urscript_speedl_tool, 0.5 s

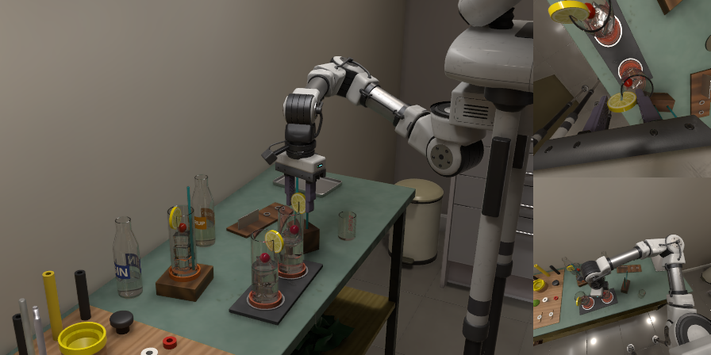R 69 648 1391, 0 100 -1, -73 1 68, 46. Base. Camera 1701, 0 39 92, 100 1 0

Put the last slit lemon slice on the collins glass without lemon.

speedl(in_tool([-0.001, 0.000, 0.024, 0.00, 0.00, 0.00]), a=5)
rq_move(152)
set_base([0.000, 0.000, 0.000])
